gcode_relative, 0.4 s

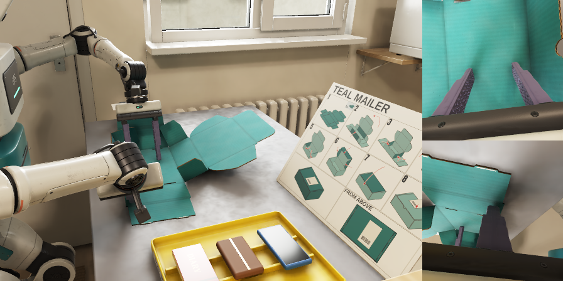R 387 -220 29, 9 71 -70, -100 6 -7, 0. L 452 7 18, 1 -37 -93, -100 -2 0, 71. Base. Camera 317 -999 500, 30 87 -39, 95 -32 0

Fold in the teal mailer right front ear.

T1 G91 G1 X21.7 Y33.1 Z28.4 A0.0 B0.0 C0.0 S0.3
T2 G91 G1 X0.0 Y0.0 Z0.0 A0.0 B0.0 C0.0 S71.0
